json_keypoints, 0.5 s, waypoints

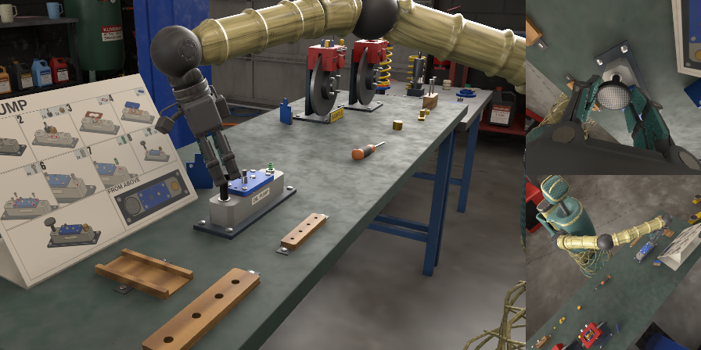R 737 283 122, -26 -19 -95, 60 -80 -1, 52. Camera 326 1094 453, 35 -87 -36, -93 -38 0
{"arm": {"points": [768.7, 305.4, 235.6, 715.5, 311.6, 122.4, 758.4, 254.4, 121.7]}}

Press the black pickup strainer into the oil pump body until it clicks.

{"arm": {"points": [770.1, 305.7, 234.1, 719.6, 307.9, 121.0, 756.7, 258.6, 120.2]}}
